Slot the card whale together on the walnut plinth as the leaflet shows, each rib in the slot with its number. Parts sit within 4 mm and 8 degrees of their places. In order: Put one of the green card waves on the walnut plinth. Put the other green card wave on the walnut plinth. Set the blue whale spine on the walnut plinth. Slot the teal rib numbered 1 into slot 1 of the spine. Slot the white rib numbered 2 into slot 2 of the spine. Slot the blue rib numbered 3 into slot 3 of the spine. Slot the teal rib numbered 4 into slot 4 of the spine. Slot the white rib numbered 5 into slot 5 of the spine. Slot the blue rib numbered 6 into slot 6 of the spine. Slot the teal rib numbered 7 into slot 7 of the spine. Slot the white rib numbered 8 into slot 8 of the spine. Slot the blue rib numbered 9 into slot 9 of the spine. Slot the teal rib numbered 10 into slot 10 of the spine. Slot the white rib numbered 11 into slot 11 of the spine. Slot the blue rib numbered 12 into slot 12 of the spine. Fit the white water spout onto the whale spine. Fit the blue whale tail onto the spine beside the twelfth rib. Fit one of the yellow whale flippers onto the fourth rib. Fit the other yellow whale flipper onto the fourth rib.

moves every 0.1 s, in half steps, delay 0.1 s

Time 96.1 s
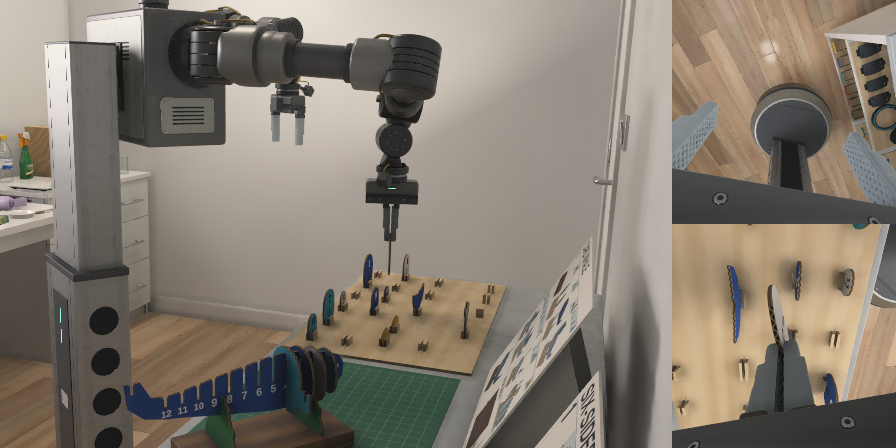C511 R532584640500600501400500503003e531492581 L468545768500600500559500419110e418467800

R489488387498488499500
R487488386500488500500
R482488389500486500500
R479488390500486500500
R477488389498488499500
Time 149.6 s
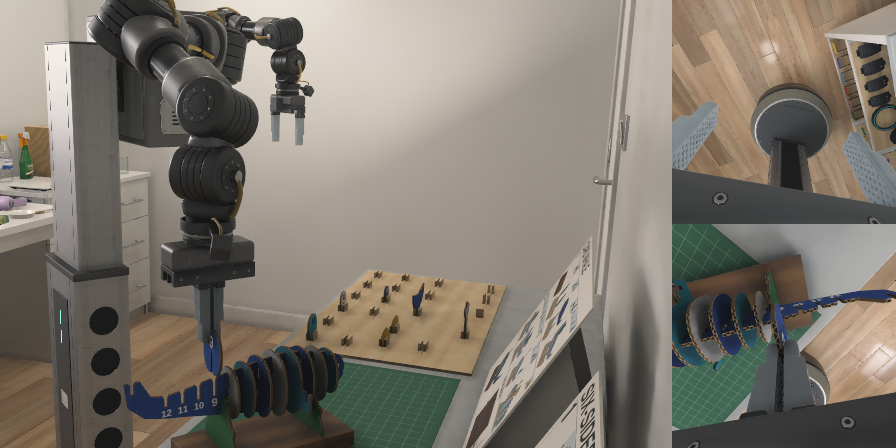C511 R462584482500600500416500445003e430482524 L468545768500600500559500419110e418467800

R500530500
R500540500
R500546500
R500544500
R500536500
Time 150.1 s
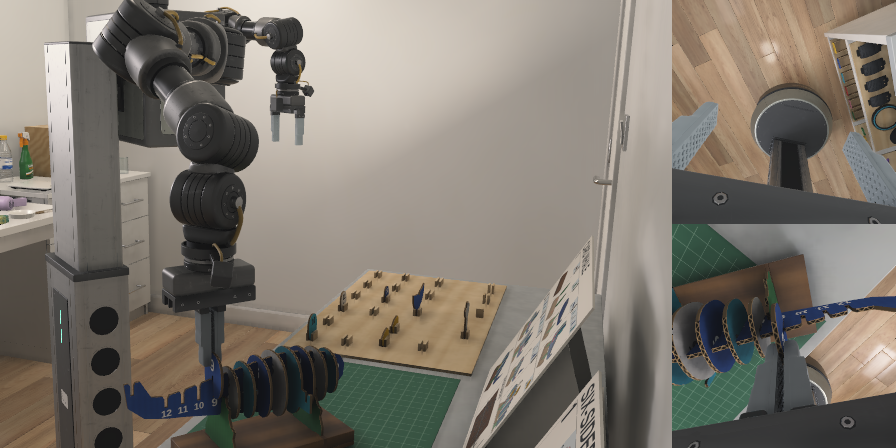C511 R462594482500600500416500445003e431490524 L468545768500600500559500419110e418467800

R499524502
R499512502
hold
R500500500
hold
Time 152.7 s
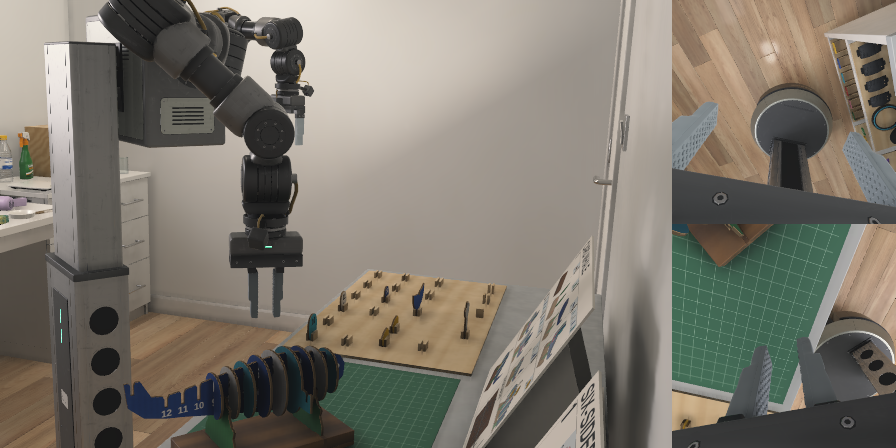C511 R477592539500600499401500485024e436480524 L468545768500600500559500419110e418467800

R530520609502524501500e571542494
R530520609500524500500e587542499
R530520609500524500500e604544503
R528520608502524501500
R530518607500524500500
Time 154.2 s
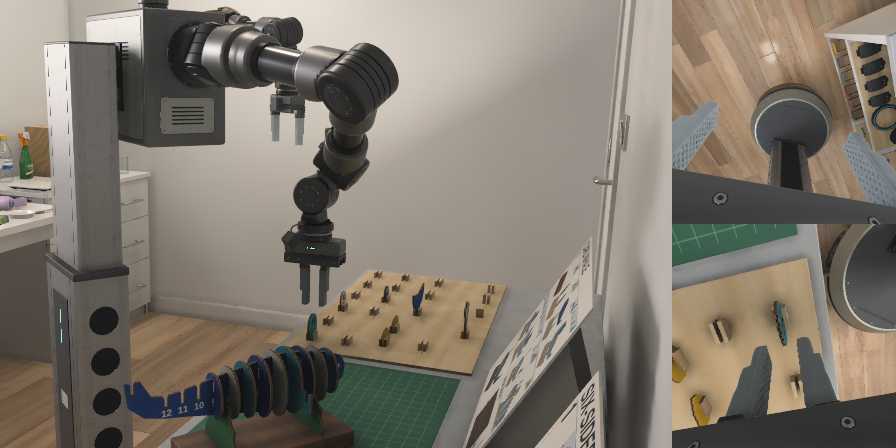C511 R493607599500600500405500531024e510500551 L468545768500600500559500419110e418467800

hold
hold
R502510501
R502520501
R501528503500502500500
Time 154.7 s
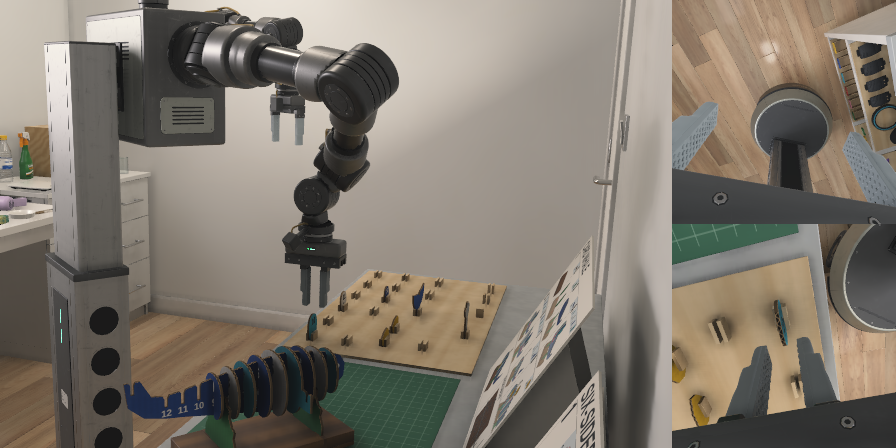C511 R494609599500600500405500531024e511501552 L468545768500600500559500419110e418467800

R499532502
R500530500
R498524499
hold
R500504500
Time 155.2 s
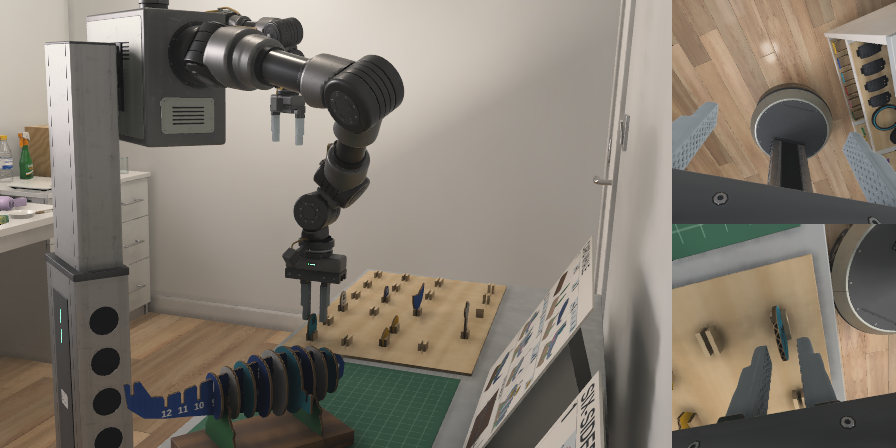C511 R494616600500600500405500532024e513504554 L468545768500600500559500419110e418467800

hold
R500500500500500500476
hold
hold
hold
hold
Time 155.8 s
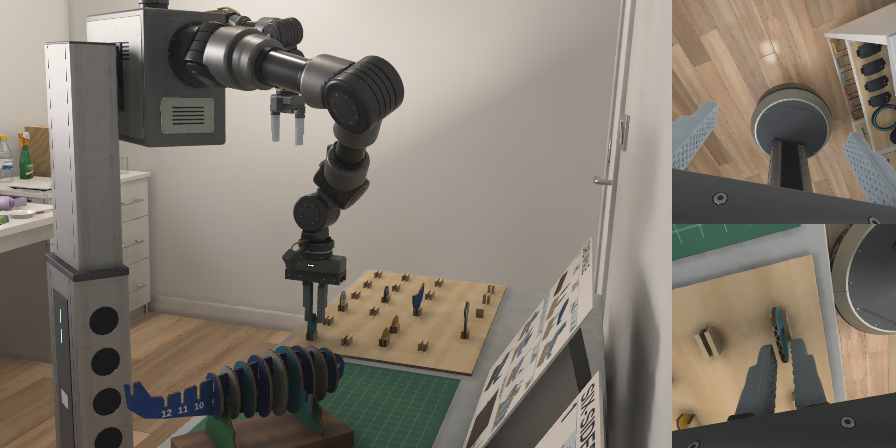C511 R494616600500600500405500532004e513504554 L468545768500600500559500419110e418467800

hold
hold
hold
R500482500
R499464497
R494446481500496500500
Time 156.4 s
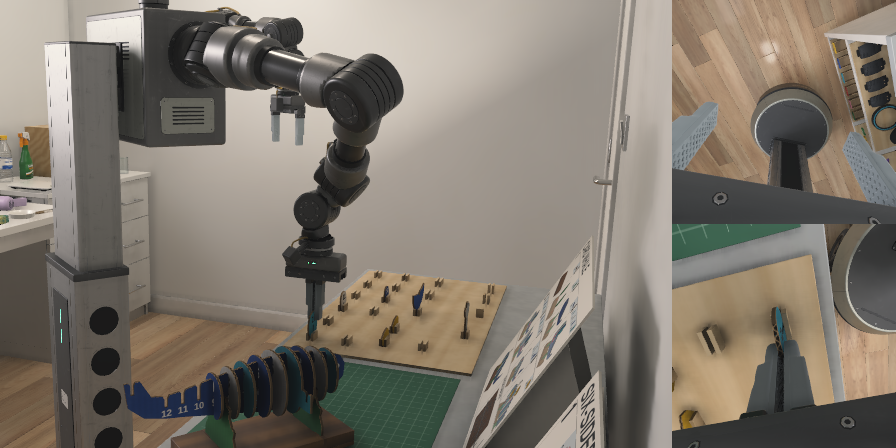C511 R494612599500600500405500532003e511502553 L468545768500600500559500419110e418467800

R488438460500490500500
R478448432500484500500
R471464408500480500500
R467472396500478500500e378436422
R467474395501478498500e368438434
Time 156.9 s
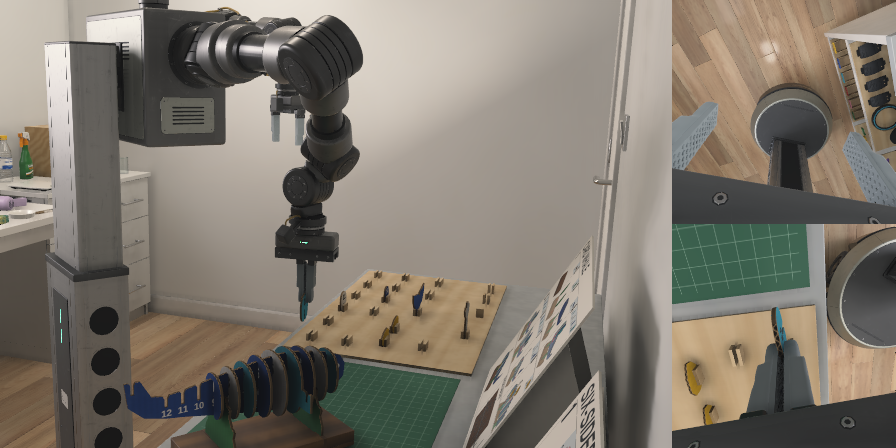C511 R488600581500600500402500517003e489488534 L468545768500600500559500419110e418467800

R469474395501478498500
R468474397500478500500
R468474397500478500500
R468474397500478500500
R468474397498478499500e409452495
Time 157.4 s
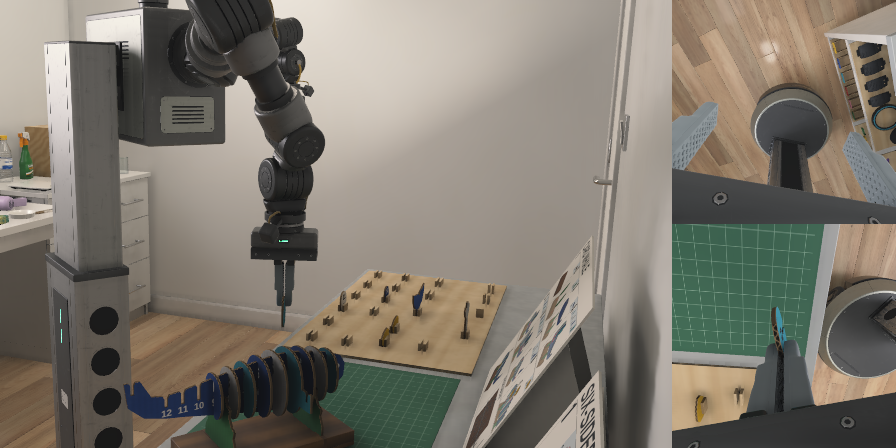C511 R480593553500600500400500498003e458472526 L468545768500600500559500419110e418467800

R468474397498478499500e422458502
R468474397500478500500e435462506
R470474398500478500500e449466508
R468472397500478500500e459470510
R468474397500478500500e470474509
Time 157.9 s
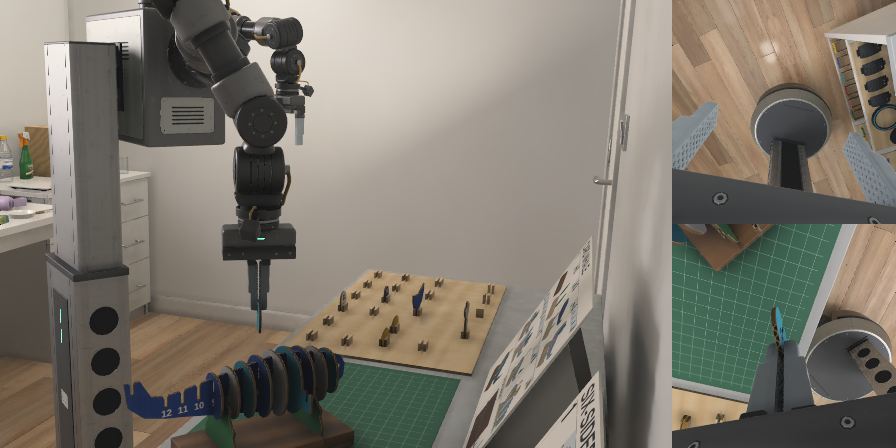C511 R472586526500600500403500477003e441462527 L468545768500600500559500419110e418467800

R468474397500478500500e481480506
R469474395498476499500e488486504
R469474395498476499500e495492503
R469474395499478502500e502500501
R470474398500478500500e507506498
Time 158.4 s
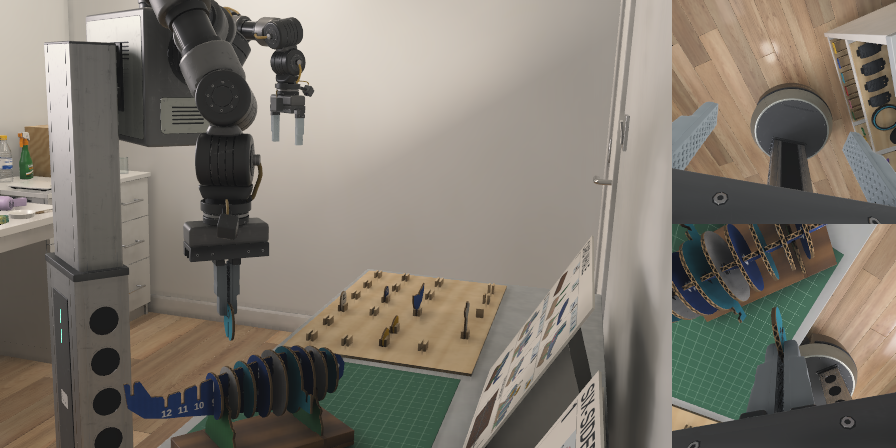C511 R463579498500600501409500458003e439459528 L468545768500600500559500419110e418467800

R470478400498478499500
R475502416498482499500
R481530437497488501500
R492544468499494502500
R497542489500498500500
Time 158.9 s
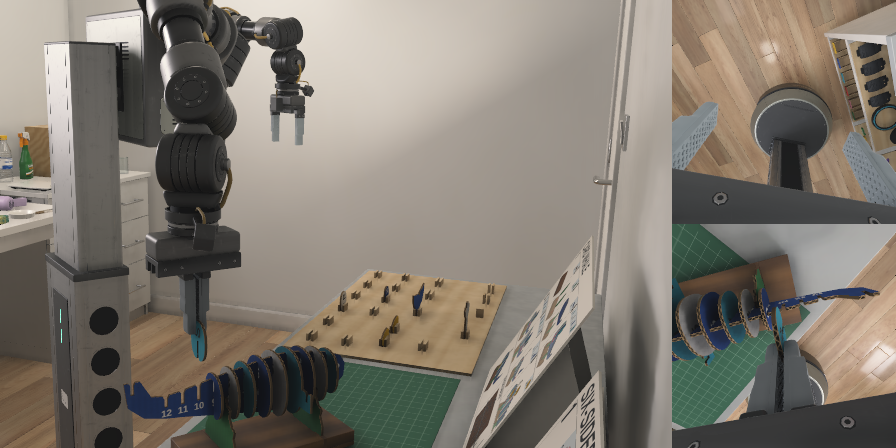C511 R458582479500600501416500445003e442468525 L468545768500600500559500419110e418467800

R500526500
hold
hold
hold
R499506502
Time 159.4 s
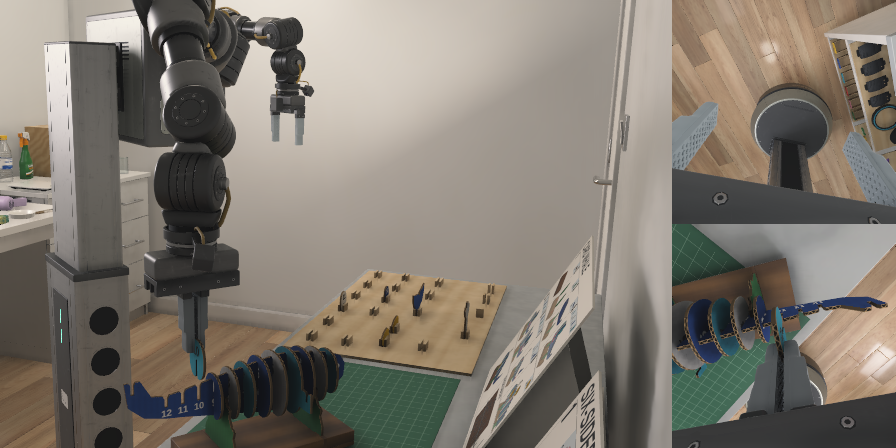C511 R458585479500600500416500445003e442471525 L468545768500600500559500419110e418467800

R499512502
R501516503
R500516500e492518498
R500524500e487530496
R499534502e483542494
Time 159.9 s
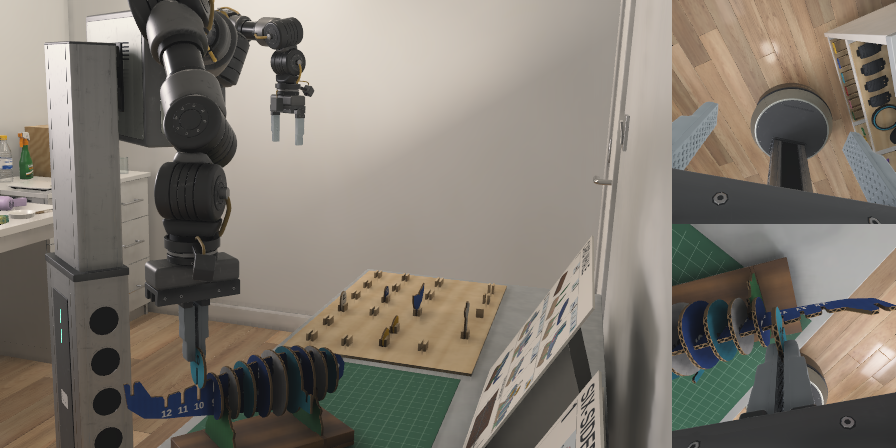C511 R458590479500600500416501445003e440475524 L468545768500600500559500419110e418467800

R500540500e487544496
R500540500e489546496
R500532500e492536498
R499522502e494524498
R497512501
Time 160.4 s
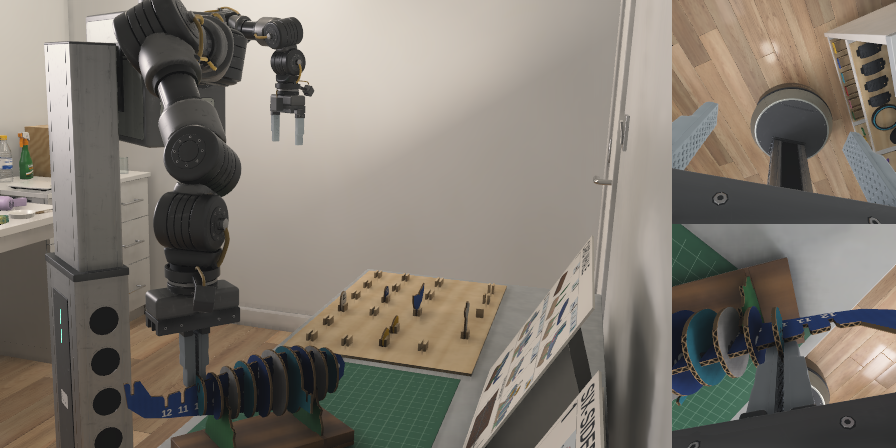C511 R458599479500600500416501445003e438486523 L468545768500600500559500419110e418467800

hold
hold
R500500500
R500500500500502500510
hold
hold
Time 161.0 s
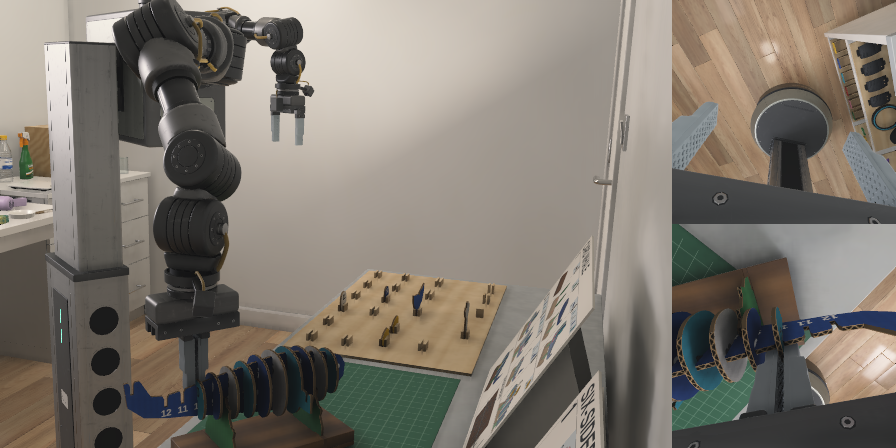C511 R458599479500600500416500446003e438486523 L468545768500600500559500419110e418467800

hold
hold
hold
R500482500
R502462501
R504440508
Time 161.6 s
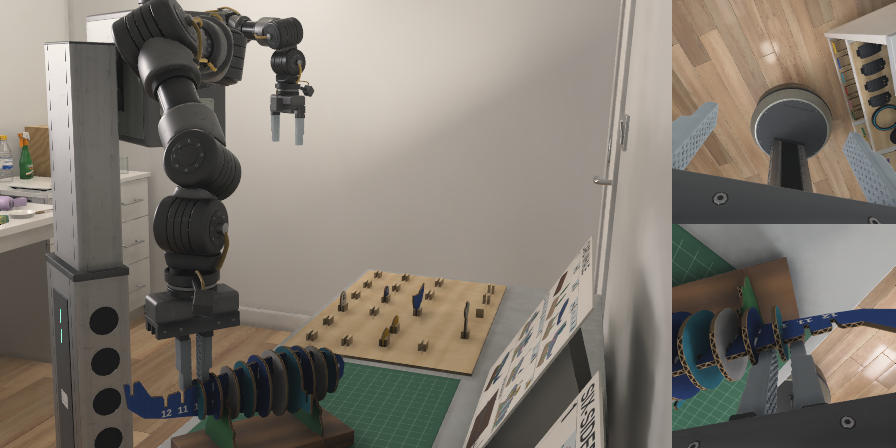C511 R458597479500600500416500446013e437483523 L468545768500600500559500419110e418467800

R513430519500502500500
R531446546500508500500
R552472574500512500511
R564496588502514501500
R567508591502516501500
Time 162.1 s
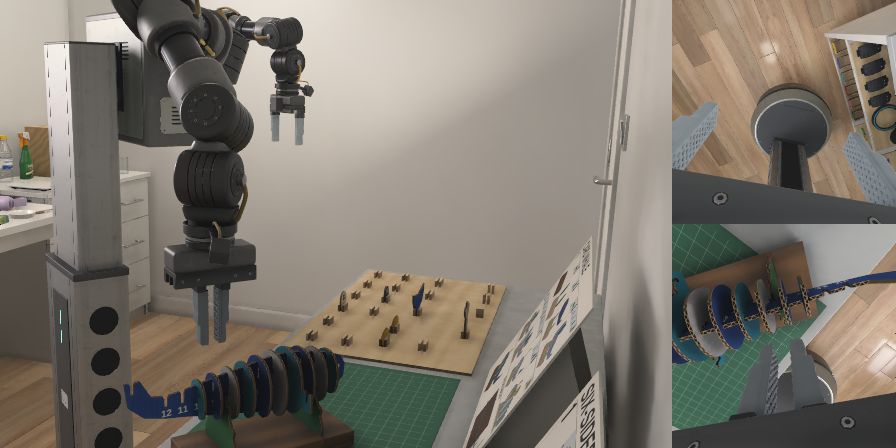C511 R466585491500600499413500451013e436470525 L468545768500600500559500419110e418467800

R567512591500516500500
R566512593500516500500e520512496
R566512593501516498500e525518495
R566512593503516499500e537520495
R566512593502516501500e547520497
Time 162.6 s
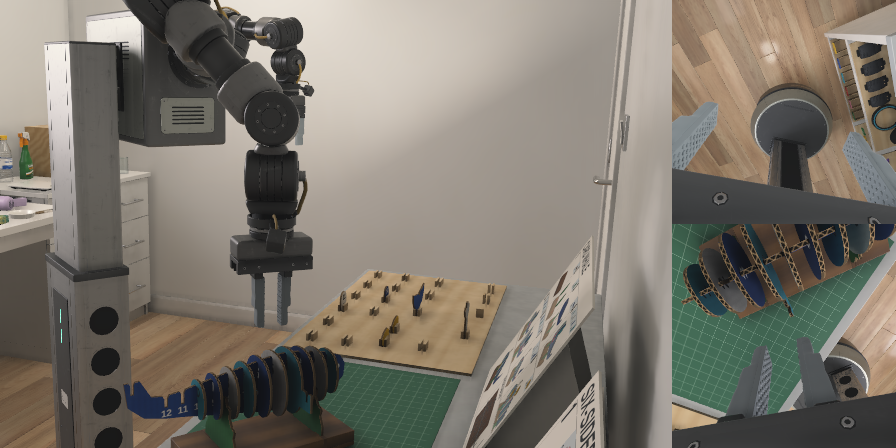C511 R483588515500600499406500465024e443473524 L468545768500600500559500419110e418467800

R567512591500516500500e559526498
R567512591500514500500e565526500
R567512591500514500500e573528503
R564512593500516500500e579532509
R564512593500516500500e584530515
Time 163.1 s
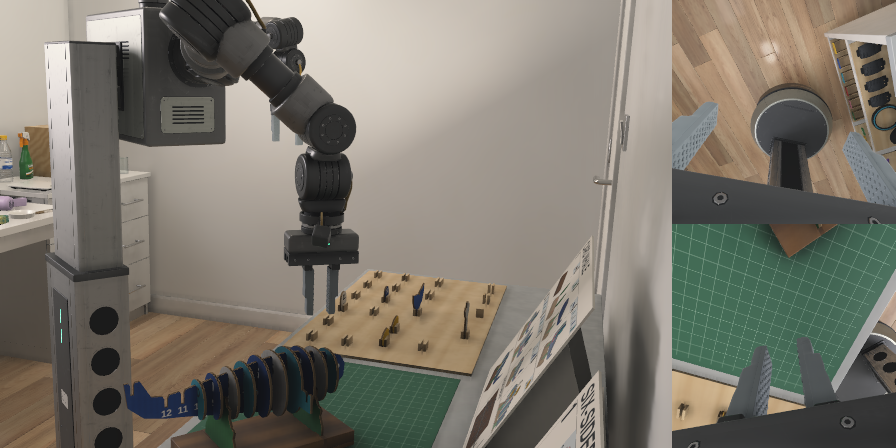C511 R501591540500600499402500478024e461480525 L468545768500600500559500419110e418467800

R566512593502516501500e589532519 Le498496499
R566510593502516501500e594532527
R564512593500516500500
R562514594500516500500
R556510598500516500500
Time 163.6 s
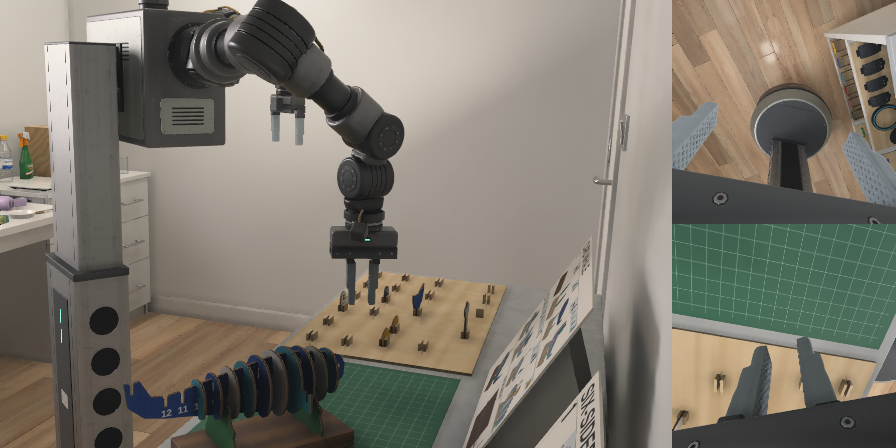C511 R518594564500600500400500493024e485488533 L468545768500600500559500419110e418467800

R549510602500516500500
R537512607500516500500
R523512609500516500500
R508512612500516500500
R495512612500516500500e577520574
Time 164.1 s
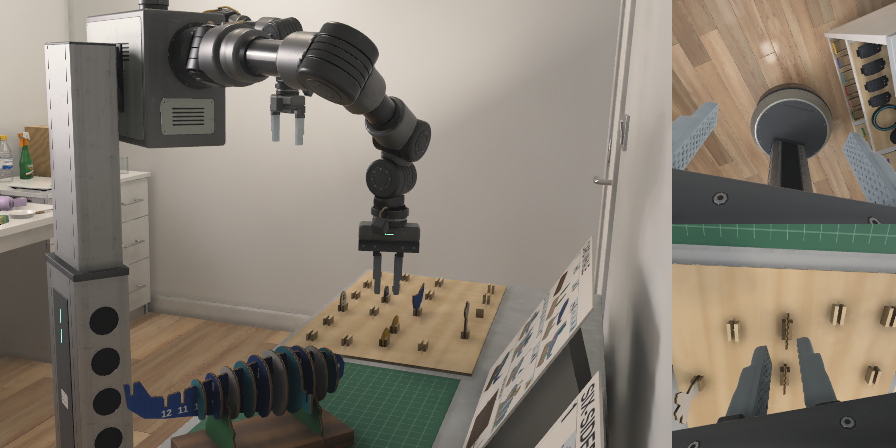C511 R528597592500600500400500508024e508495548 L468545768500600500559500419110e418467800

R482510612501516498500
R473508609501514498500
R458510604500512500500
R454508603500512500500
R451510604500512500500
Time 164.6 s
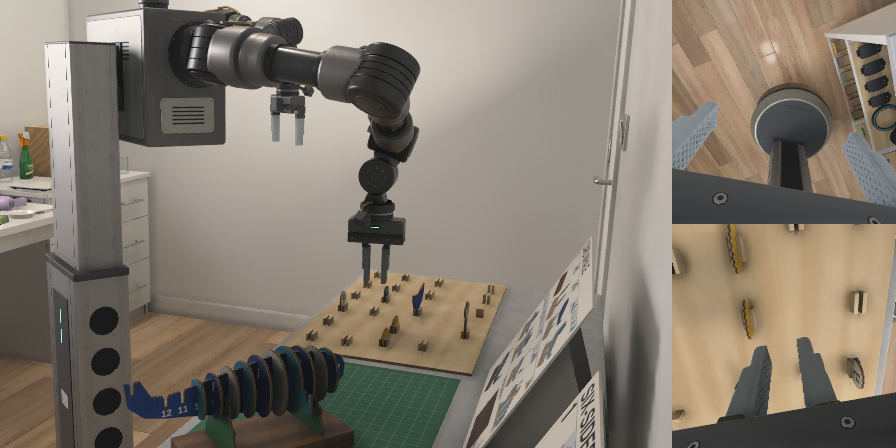C511 R521600621500600500402501521024e525502571 L468545768500600500559500419110e418466800

R451510604502514501500e549528615
R454516596502512501500
R460522584500510500500
R473534550
R492538518
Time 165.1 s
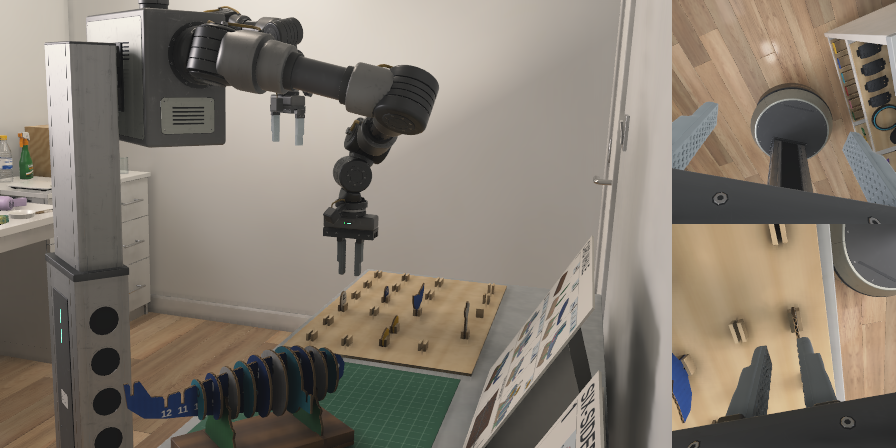C511 R509605645501600500405501531024e534510597 L468545768500600500559500419110e418466800

R500526500
R501510496
hold
hold
R499498502
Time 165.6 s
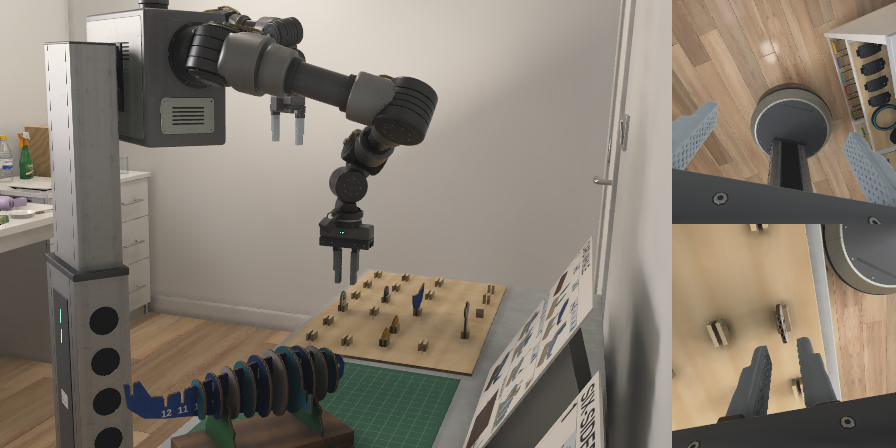C511 R509610646500600500405500531024e533513597 L468545768500600500559500419110e418466800

hold
R500504500
R500514500
R499524502
R499530502
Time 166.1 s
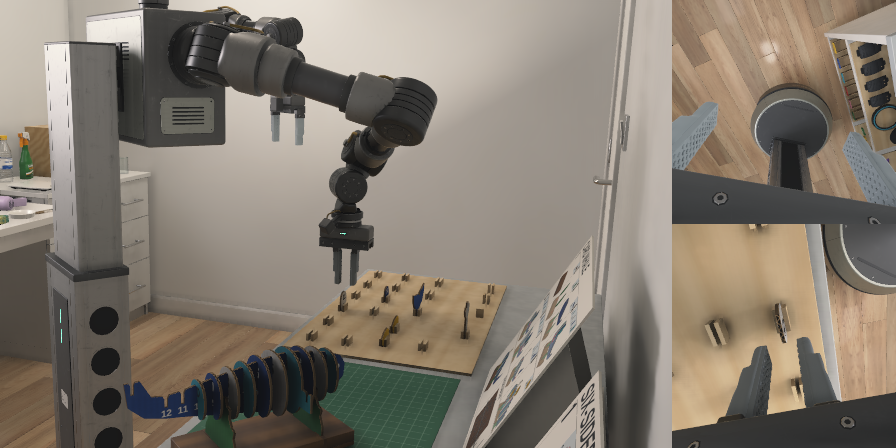C511 R509611646500600500405500531024e533514598 L468545768500600500559500419110e418466800

R497532501
R498528499
R500518500
R501508498
hold
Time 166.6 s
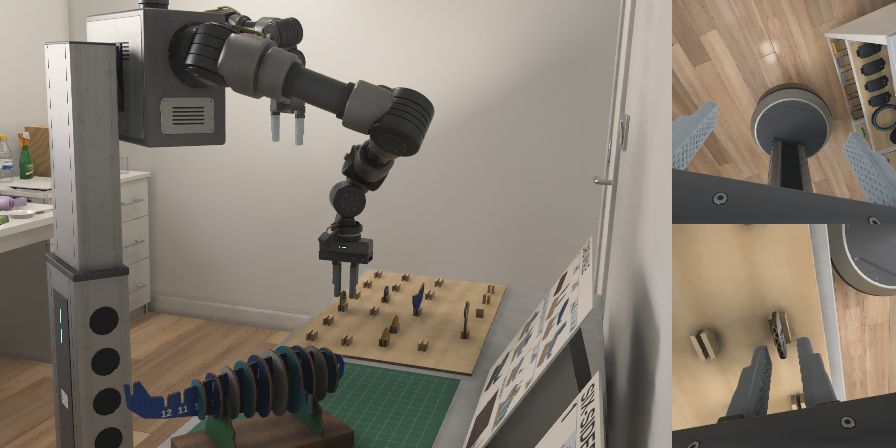C511 R509618646500600500405500531024e532518598 L468545768500600500559500419110e418466800

hold
R499498502500500500476
hold
R500500500
hold
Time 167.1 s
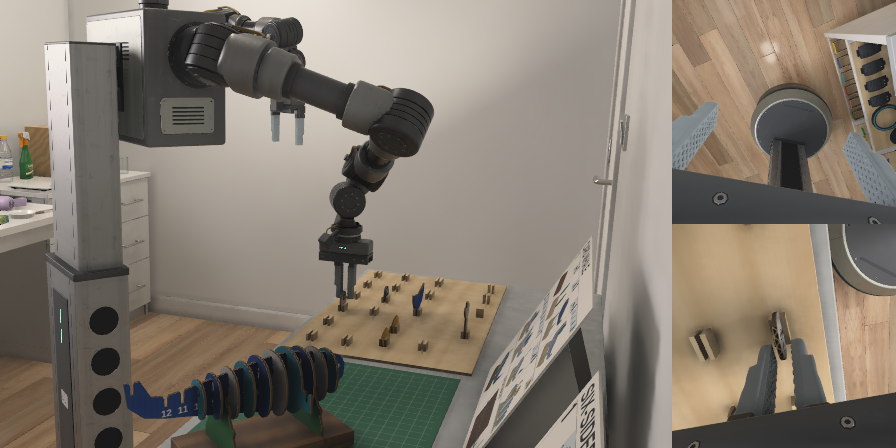C511 R509618646500600500405500531004e532518598 L468545768500600500559500419110e418466800

hold
hold
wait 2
R500484500
R501462498
R506438487e509454484
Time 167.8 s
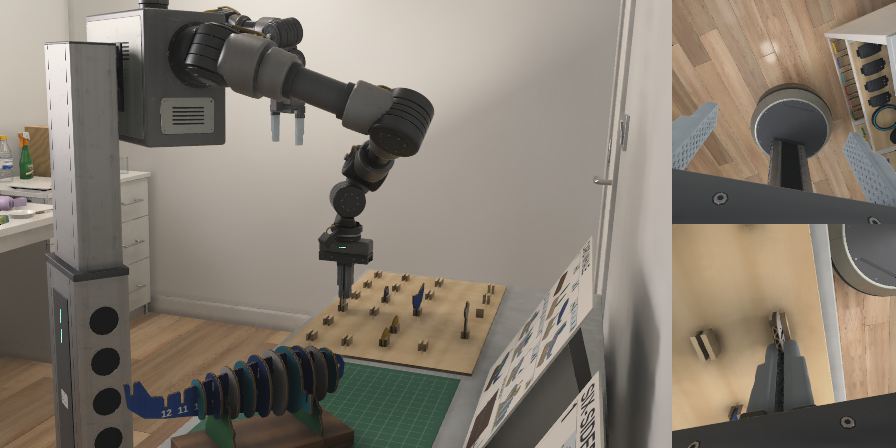C511 R509616646500600500405500531003e533516598 L468545768500600500559500419110e418466800

R514428469500498500500
R526442439500492500500
R536466411499490502500
R541480395499488502500
R540486391500488500500
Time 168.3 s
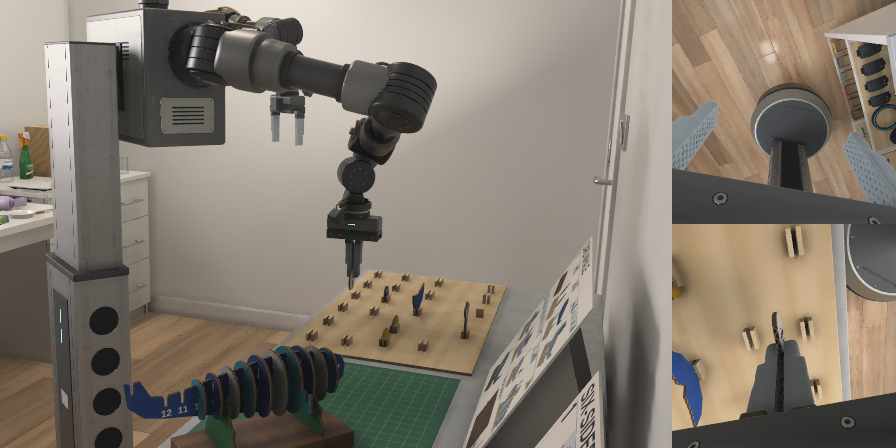C511 R515602632500600500403500526003e528504576 L468545768500600500559500419110e418467800

R532488390500486500500
R523488390500486500500
R515488389499486497500
R509488389499486497500
R501486389500484500500
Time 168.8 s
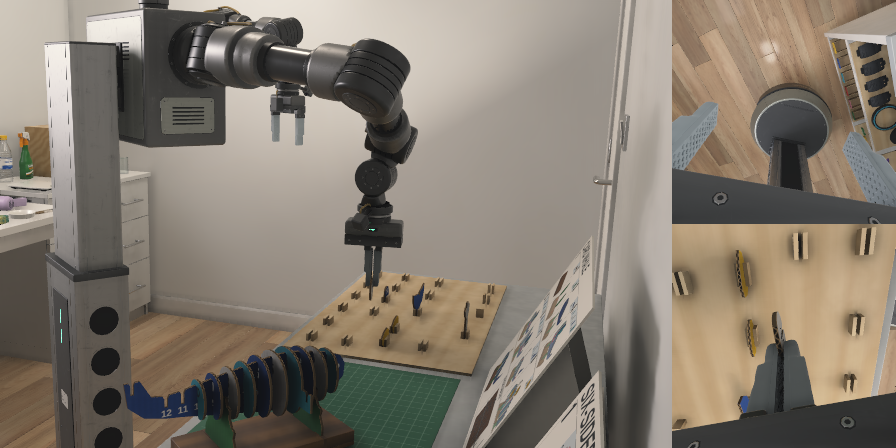C511 R522599603500600500401500513003e510496550 L468545768500600500559500419110e418467800

R493486386500484500500
R484486389500484500500
R477486391500484500500e410474441 Le500500500
R468484393500484500500e404476445
R460486396500484500500e407474455
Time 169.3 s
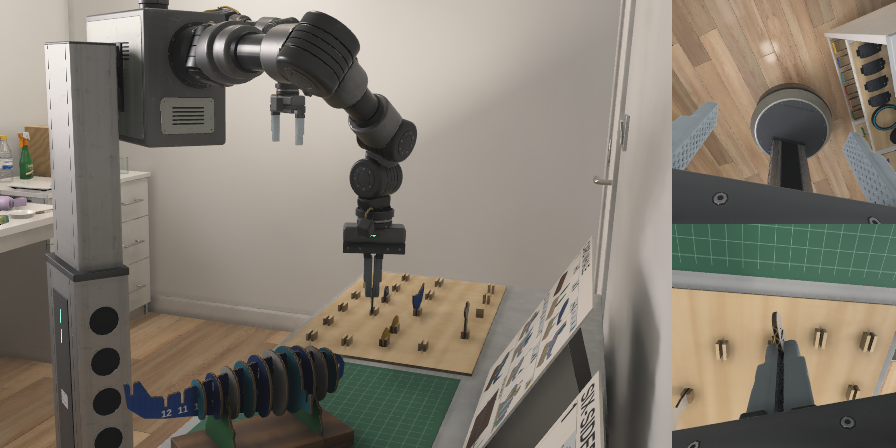C511 R519595573500600500400500498003e486488533 L468545768500600500559500419110e418467800

R452486396498484499500e411470464
R447486398498484499500e406468467
R443486405500484500500e409470475
R438486408500484500500e413470482
R433486409500484500500e414470487
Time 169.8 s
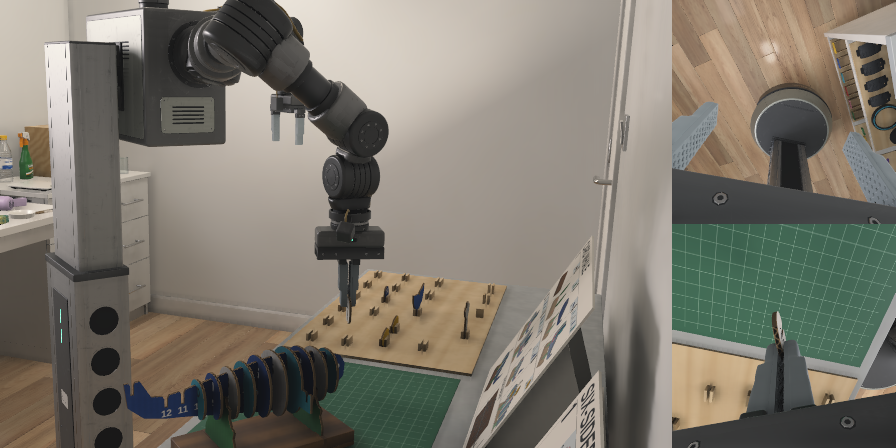C511 R505592547500600500401500484003e463480525 L468545768500600500559500419110e418467800

R433484409500486500500e416470492
R433486411500486500500e425470497
R433488411500484500500e435474500
R433486411500484500500e442474502
R433486411498486499500e450478505
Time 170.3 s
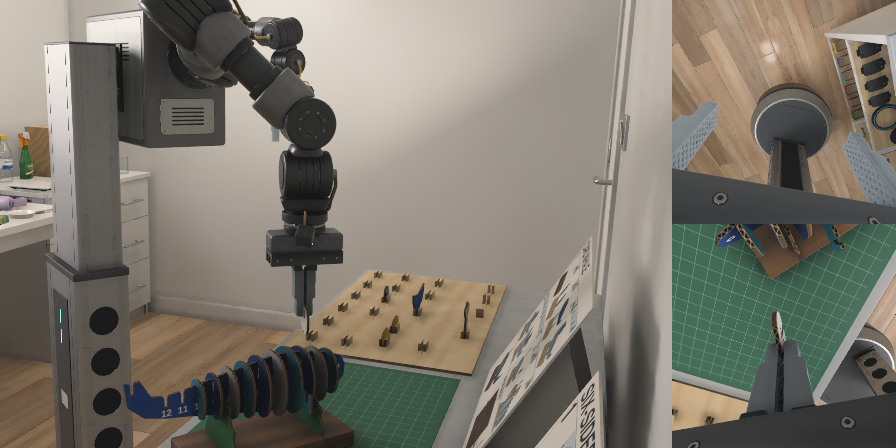C511 R487588523500600500405500470003e443473524 L468545768500600500559500419110e418466800

R433486411498486499500e458482505
R431486408500484500500e465484505
R433486409500484500500e473490504
R434488411498484499500e480496502
R433486411497486501500e485500501
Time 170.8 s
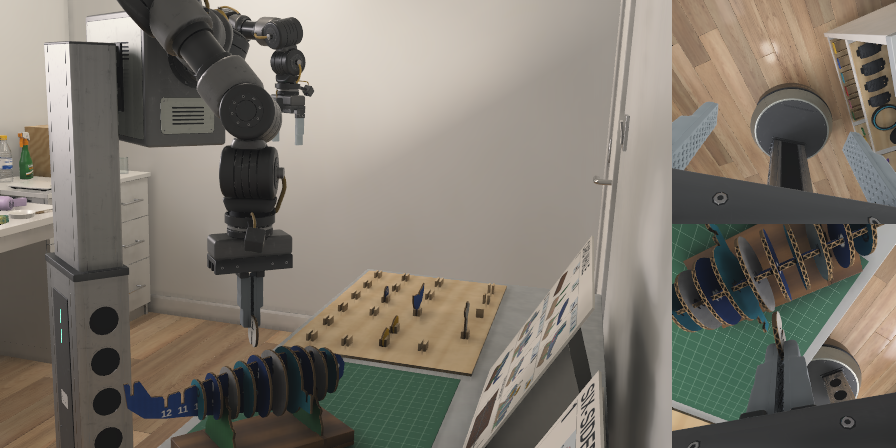C511 R470584499500600500410501457003e435469526 L468545768500600500559500419110e418466800

R433488411499486502500
R437496416500486500500
R445506425498486499500
R466524455
R489534484
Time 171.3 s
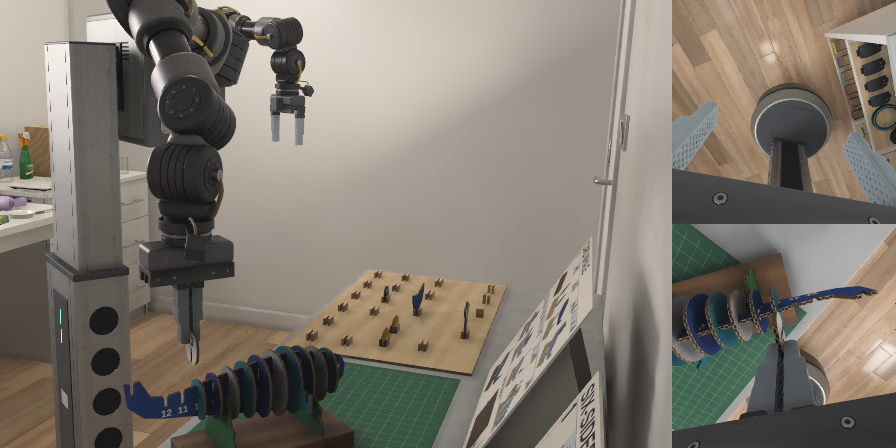C511 R453584477500600500416500446003e434475525 L468545768500600500559500419110e418466800

R501526498
hold
R499500502500500500500
hold
hold
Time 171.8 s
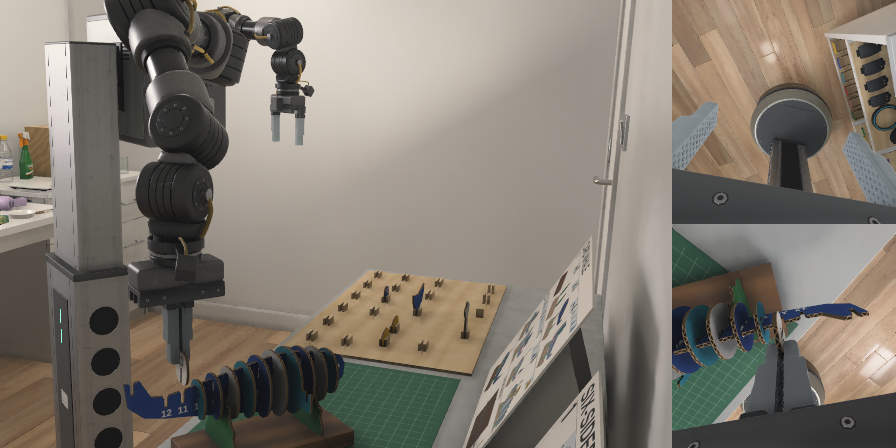C511 R453588476500600500416500446003e435477524 L468545768500600500559500419110e418466800

R500508500
R499514502
R499520502
R500522500
R500532500
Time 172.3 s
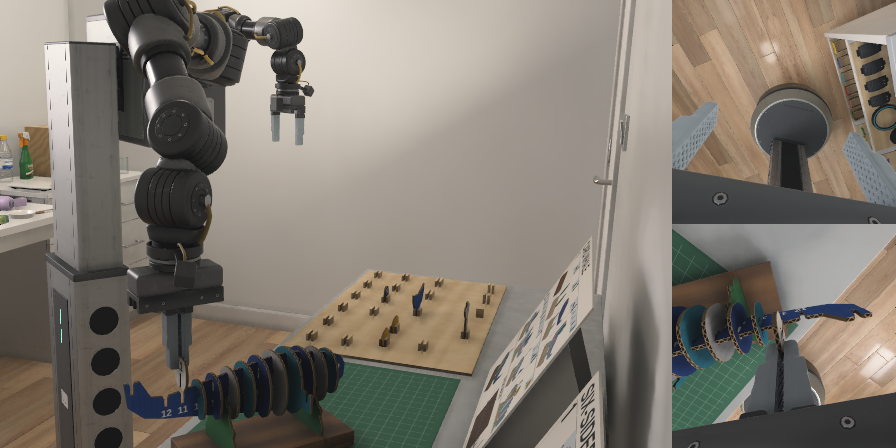C511 R453591477500600500416500446003e435481524 L468545768500600500559500419110e418466800

R500542500e499544497
R500540500e497542497
R500528500e498530499
R500514500e501516498
hold
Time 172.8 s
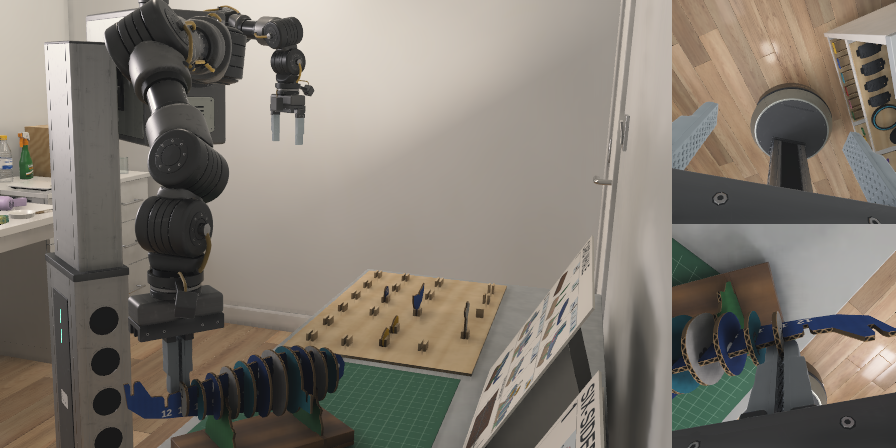C511 R453600476500600500416500446003e435489523 L468545768500600500559500419110e418467800

hold
hold
R499500502502500501510
hold
R500500500500500500500
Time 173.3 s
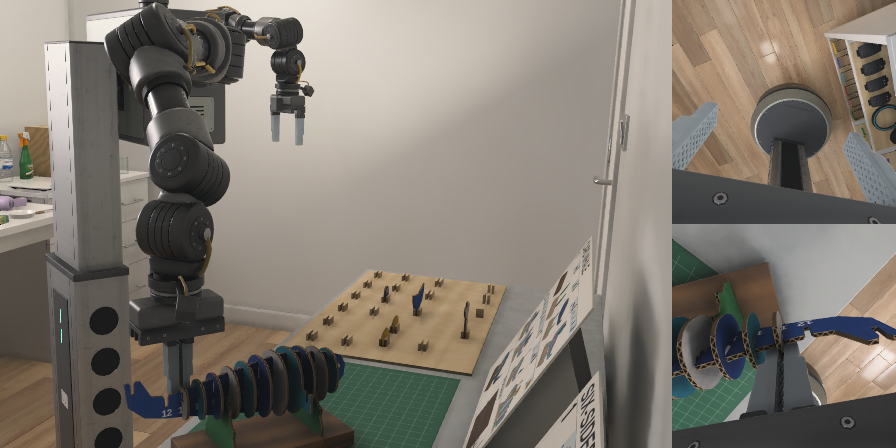C511 R453600477500600500416500446003e435490523 L468545768500600500559500419110e418466800

hold
hold
hold
hold
hold
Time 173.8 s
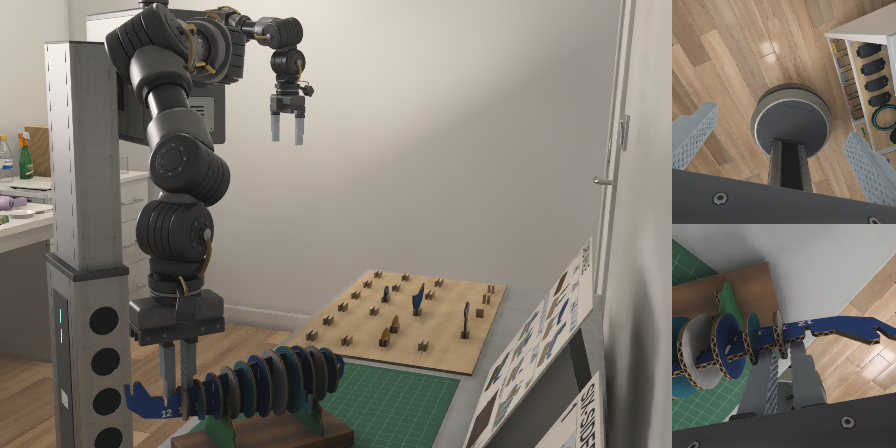C511 R453600477500600500416500446013e435490523 L468545768500600500559500419110e418466800

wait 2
R498480499
R499460502
R503438509500502500500
R514430521500504500500
R534446549500506500500
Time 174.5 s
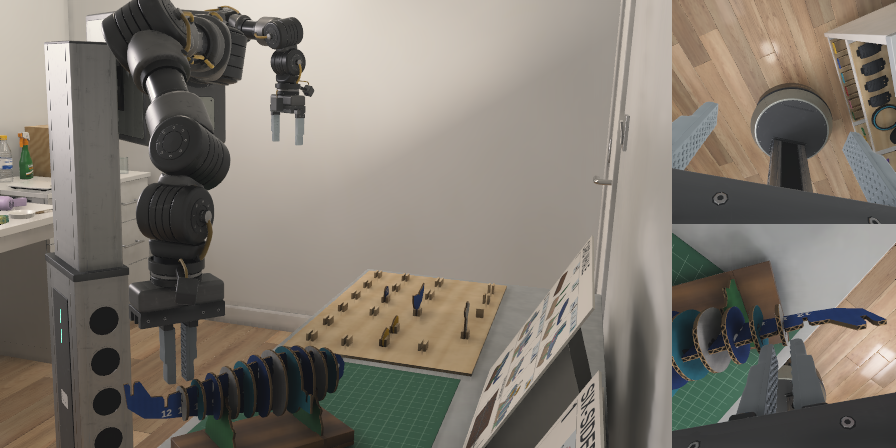C511 R454591478500600500416500446013e433479524 L468545768500600500559500419110e418466800

R555474577500510500511
R567496591502514501500
R568506594503514499500
R568512594501514498500e507510498
R568512596500514500500
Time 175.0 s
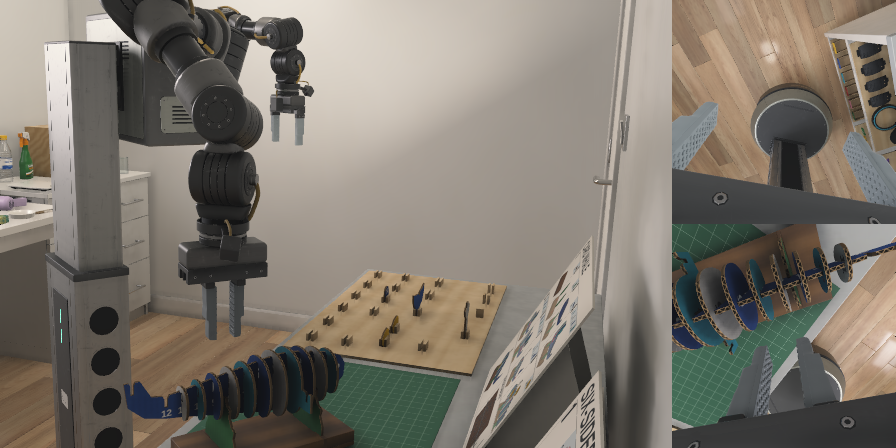C511 R469586499500600500410500455024e433473525 L468545768500600500559500419110e418466800

R566510595502514501500
R568510596502514501500
R568512596500514500500
R568512594500514500500e550526495
R568512594500514500500e560530497
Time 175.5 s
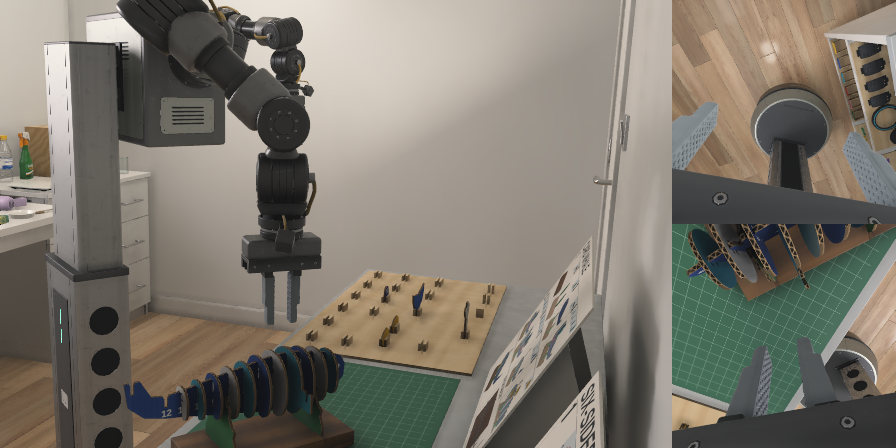C511 R486589524500600499405500468024e444477524 L468545768500600500559500419110e418467800

R568510596502514501500e570532500
R568510596502514501500e581524503
R568512596500514500500e589530510
R566512595500514500500
R563512596500516500500
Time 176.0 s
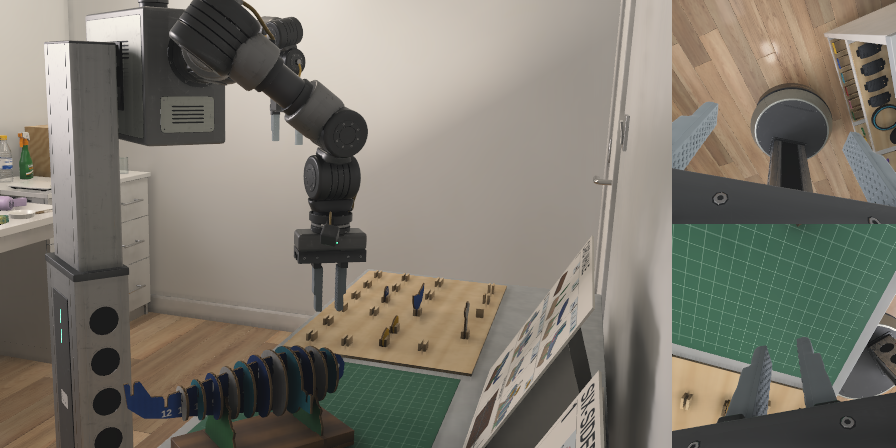C511 R504593549500600500402500480024e465485526 L468545768500600500559500419110e418467800

R562508600501516498500
R555510602500514500500
R550510605500514500500
R547512606500514500500
R543512607500514500500
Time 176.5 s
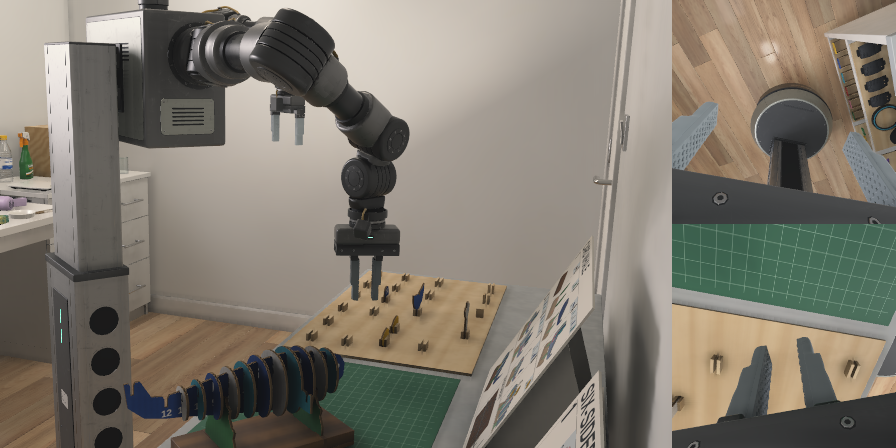C511 R519595575500600500400500494024e493491537 L468545768500600500559500419110e418467800

R540510610502514501500
R533510612502516501500
R528510612500516500500e590518586
R522510612500514500500e585510593
R521510616501514498500e579510600
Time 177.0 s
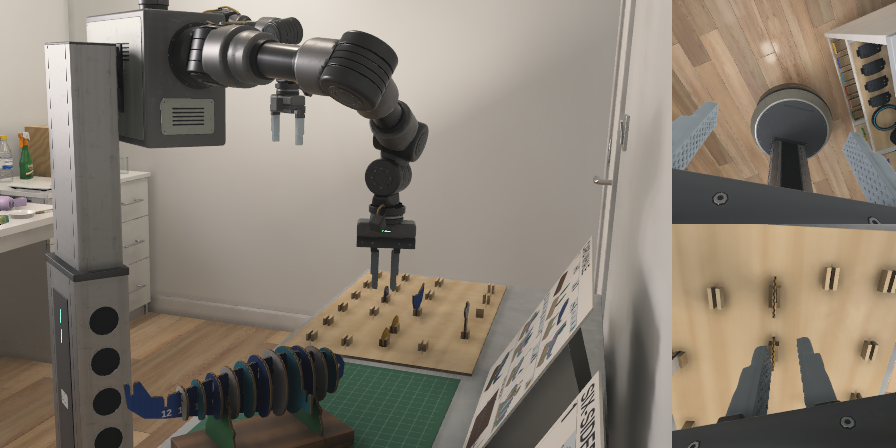C511 R528598605500600500400500507024e517496558 L468545768500600500559500419110e418466800

R515510616500514500500e568518600
R511510615500514500500e559518602
R508510616500514500500
R507510614500512500500
R507510614500512500500
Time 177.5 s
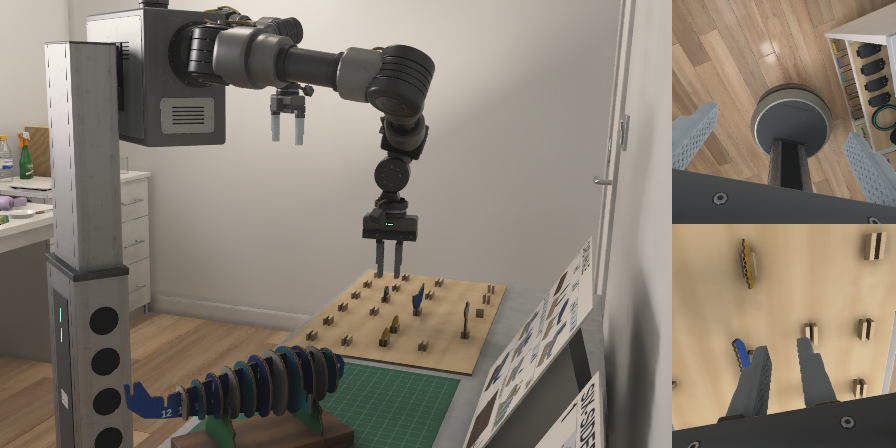C511 R532601635500600500402500520024e533501586 L468545768500600500559500419110e418466800

R509510614500514500500
R508516610501514498500
R506524599501512498500
R503534560e504522566
R501538521e499518529
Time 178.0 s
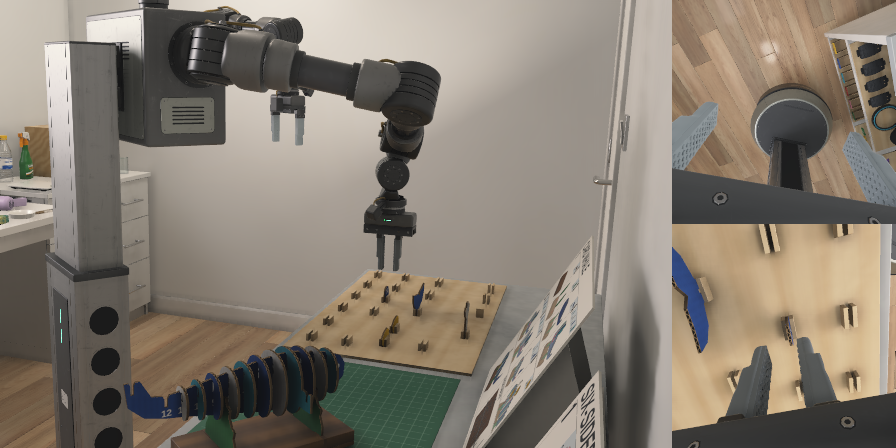C511 R534606663500600500405500531024e537507612 L468545768500600500559500419110e418466800

R500526500
hold
hold
hold
R500514500
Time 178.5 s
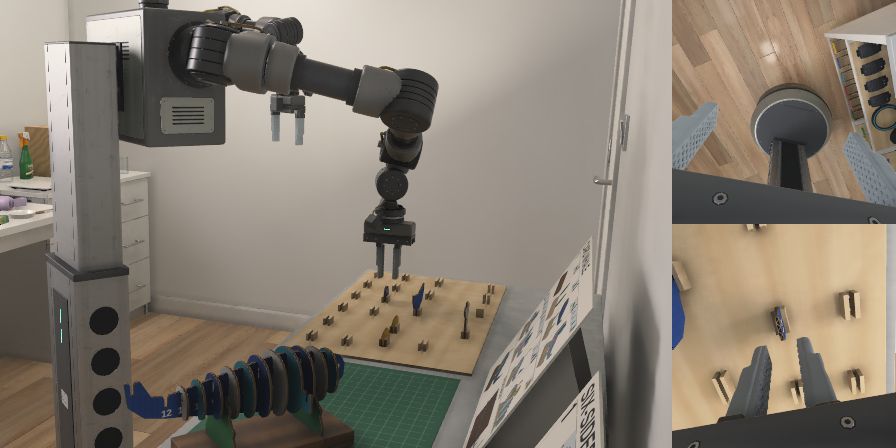C511 R534611664500600500405500531024e537509613 L468545768500600500559500419110e418466800

R501530498
R501540496
R501536498
R500522500
hold
